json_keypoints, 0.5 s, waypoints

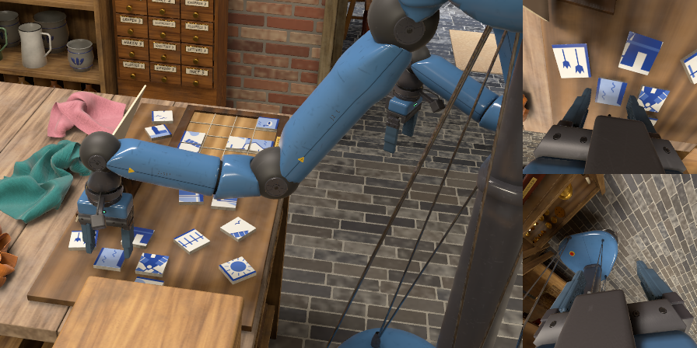R 220 -231 61, 0 0 -100, 0 -100 0, 94. L 490 512 52, 0 0 -100, -89 -46 0, 66. Base. Camera -351 1268 983, 45 -69 -56, -82 -57 5
{"right": {"points": [219.6, -230.5, 181.5, 219.7, -173.5, 61.4, 219.8, -287.5, 61.5]}, "left": {"points": [490.0, 512.7, 172.2, 451.9, 492.7, 52.3, 528.1, 532.1, 52.2]}, "base": [0.0, 0.0, 0.000]}

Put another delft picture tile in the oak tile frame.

{"right": {"points": [219.8, -230.4, 181.5, 219.8, -173.5, 61.5, 219.9, -287.5, 61.5]}, "left": {"points": [490.0, 510.8, 153.1, 451.8, 491.2, 33.1, 528.3, 530.0, 33.0]}}
